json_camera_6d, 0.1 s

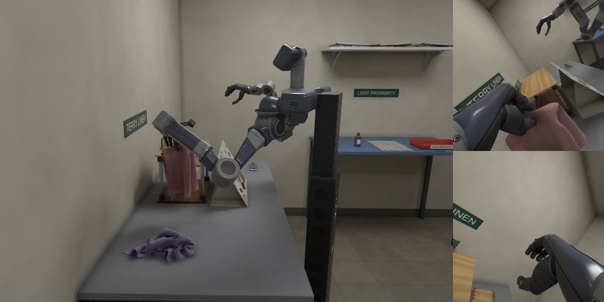R 24 -307 2000, -64 61 47, -64 -76 12, 47, tips 15 16 124, 21 78 126, 4 78 125, -13 78 122, -28 80 109. L -213 -21 1497, 8 77 63, 8 62 -78, 3, tips 14 -32 125, 24 -50 125, 3 -50 126, -13 -48 122, -28 -49 110. Base. Camera 1508, 0 -97 -24
{"right": {"position": [0.024, -0.307, 2.000], "rotation": [-0.429, 0.219, -0.877, -0.639, -0.759, 0.123], "gripper": 0.047, "thumb": [0.015, 0.016, 0.124], "index": [0.021, 0.078, 0.126], "middle": [0.004, 0.078, 0.125], "ring": [-0.013, 0.078, 0.122], "little": [-0.028, 0.080, 0.109]}, "left": {"position": [-0.213, -0.021, 1.497], "rotation": [0.994, -0.111, 0.009, 0.077, 0.623, -0.779], "gripper": 0.003, "thumb": [0.014, -0.032, 0.125], "index": [0.024, -0.050, 0.125], "middle": [0.003, -0.050, 0.126], "ring": [-0.013, -0.048, 0.122], "little": [-0.028, -0.049, 0.110]}, "base": [0.000, 0.000, 0.000]}

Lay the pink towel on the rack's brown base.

{"right": {"position": [0.025, -0.308, 2.000], "rotation": [-0.429, 0.220, -0.876, -0.639, -0.759, 0.122], "gripper": 0.047, "thumb": [0.015, 0.016, 0.124], "index": [0.021, 0.078, 0.125], "middle": [0.004, 0.078, 0.125], "ring": [-0.012, 0.078, 0.122], "little": [-0.028, 0.080, 0.109]}, "left": {"position": [-0.212, -0.021, 1.496], "rotation": [0.994, -0.110, 0.010, 0.077, 0.625, -0.777], "gripper": 0.000, "thumb": [0.017, -0.054, 0.117], "index": [0.020, -0.038, 0.120], "middle": [0.004, -0.043, 0.122], "ring": [-0.013, -0.047, 0.122], "little": [-0.028, -0.049, 0.109]}, "base": [0.024, -0.023, -0.037]}
